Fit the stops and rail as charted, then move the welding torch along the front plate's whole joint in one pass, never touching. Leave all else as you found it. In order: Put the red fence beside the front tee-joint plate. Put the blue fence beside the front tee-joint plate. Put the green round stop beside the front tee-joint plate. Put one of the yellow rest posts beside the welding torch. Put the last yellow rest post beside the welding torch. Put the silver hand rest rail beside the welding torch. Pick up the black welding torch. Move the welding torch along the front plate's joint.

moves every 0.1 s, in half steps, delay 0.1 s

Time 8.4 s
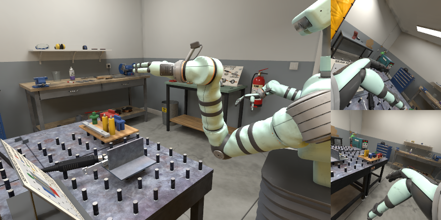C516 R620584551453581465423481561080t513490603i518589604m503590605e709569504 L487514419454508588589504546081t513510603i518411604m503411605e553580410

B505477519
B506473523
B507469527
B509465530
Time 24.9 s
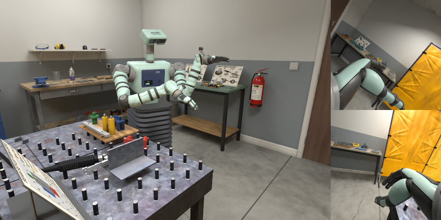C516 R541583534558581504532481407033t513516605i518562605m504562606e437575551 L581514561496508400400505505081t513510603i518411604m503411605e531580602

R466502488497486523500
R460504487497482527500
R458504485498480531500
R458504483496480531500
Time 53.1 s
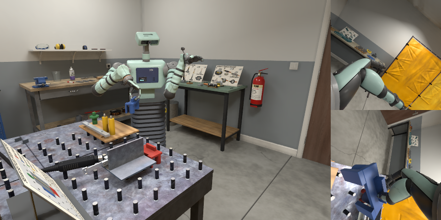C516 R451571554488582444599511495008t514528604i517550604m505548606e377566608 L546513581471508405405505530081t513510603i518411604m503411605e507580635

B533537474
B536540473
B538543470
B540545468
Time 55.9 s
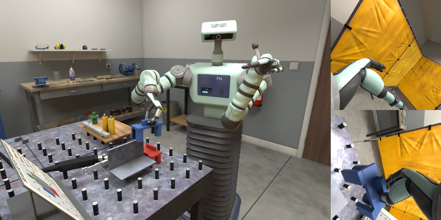C516 R482571448455582465573511432008t514528604i517550604m504548606e461566537 L573514408416508446446505584081t513510603i518411604m503411605e577580473

B518520486
B515517489
B511513491
Rt496521491 B508509493
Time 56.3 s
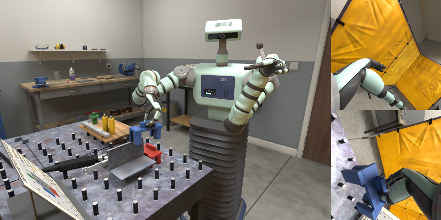C516 R481571442454582467570511430008t514528604i517550604m504548606e464566532 L571514398414508449449504586081t513510603i518411604m503411605e578580463

B504505496
hold
R501494506
hold
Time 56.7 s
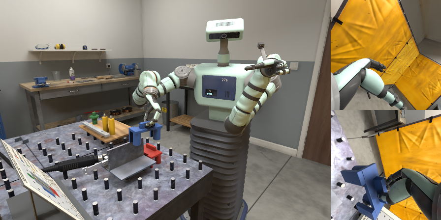C516 R481571442454582467570511429008t514528604i517550604m504548606e464566531 L570513398414508450450505586081t513510603i518411604m503411605e578580462

hold
hold
hold
hold
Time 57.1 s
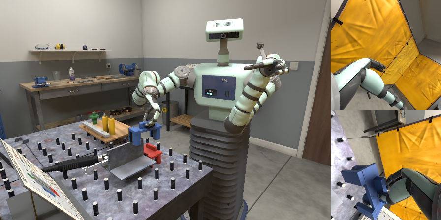C516 R481571441454582467570511429008t514528604i517550604m504548606e464566531 L570514397414508450450505586081t513510603i518411604m503411605e578580462

hold
R504518502500498500500
R504546500502496500500
R506572499502492498500
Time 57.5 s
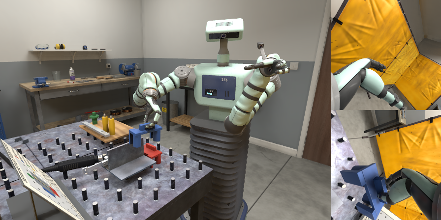C516 R481577441455583467571511430008t513528604i517550604m504548606e465569532 L570514398414508450450505586081t513510603i518411604m503411605e578580462

R506588499502490498500
R506596499502492498500
R508592499502492498500e530552515
R508572499502492498500
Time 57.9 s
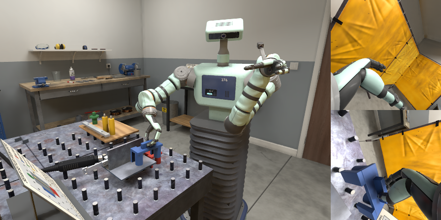C516 R482595440458584465575510435008t513528604i517550604m504548606e469578536 L570514397414508450450505586081t513510603i518411604m503411605e578580462

R506548501
R504522502500498500500
hold
hold
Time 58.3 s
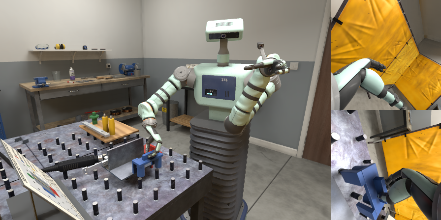C516 R483606440460585464577510437008t513528604i517550604m504548606e473584538 L570514398414508450450505586081t513510603i518411604m503411605e578580462

hold
R502494502
R502496502
R500504504
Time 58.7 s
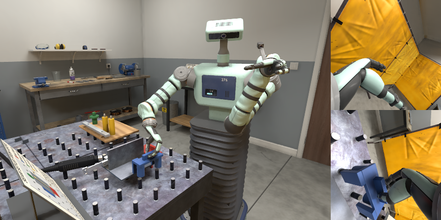C516 R483606440460585464577510437008t513528604i517550604m504548606e473584538 L570514398414508450450505586081t513510603i518411604m503411605e578580462

R497512506
R497512506500500498500
R497508506
R499502506
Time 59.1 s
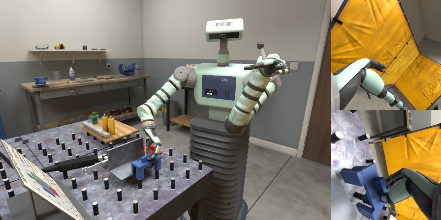C516 R481609441461585464577509437008t513528604i517550604m504548606e473586540 L570514398414508450450505586081t513510603i518411604m503411605e578580462

R499500506t496521491m501486492
R501500506
R502502504
R502506502t496522490m497488493
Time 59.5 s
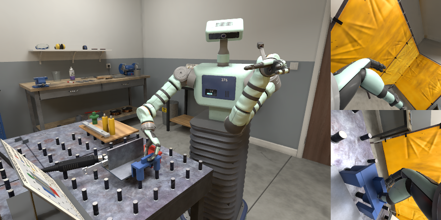C516 R481610441461585464577509437008t513527604i518549604m508547605e473586540 L570514398414508450450505586081t513510603i518411604m503411605e578580462

R502506502
R502502504
hold
hold
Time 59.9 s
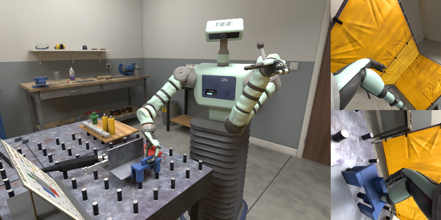C516 R481612442461585464577509437008t513527604i518549604m507547605e474587541 L570514397414508450450505586081t513510603i518411604m503411605e578580462

hold
hold
Rt497522490
R502492502
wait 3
R502512502502500502500
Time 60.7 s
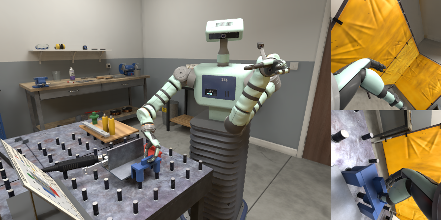C516 R481612442461585464577509437008t513527604i517549604m507547605e474587541 L570514397414508450450505586081t513510603i518411604m503411605e578580462

R502530502502502502500t498522490
R502534502502504502500
R502530502
R504524502502500500500
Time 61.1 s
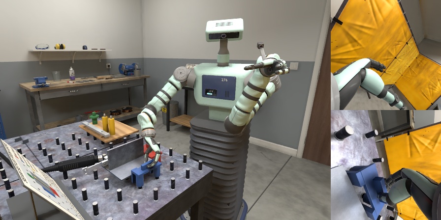C516 R481620441460585466576511436008t514527604i517549604m507547605e476589541 L570514397414508450450505586081t513510603i518411604m503411605e578580462

R504514502502500500500
R502504502
hold
R502496504t499522491m498487493
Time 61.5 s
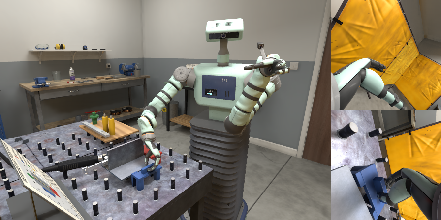C516 R481623441460586467576511436008t513527604i517549604m507547605e477590541 L570514398414508450450505586081t513510603i518411604m503411605e578580462

hold
R502498502t499517494i500494498m497489495
Rt499506498i500498499m498496498
Rt499500500i500501500m499501500
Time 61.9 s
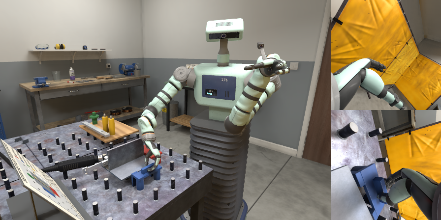C516 R481623441460585467576511436009t514526604i518549604m505547605e477590541 L570514398414508450450505586081t513510603i518411604m503411605e578580462

Rt500499500i500502500m501502500
Rt500499500i500502500m501502500
Rt500498499i500503500m501502500
Rt500495500i500507501m501508500
Rt499489500i500513501m500511500
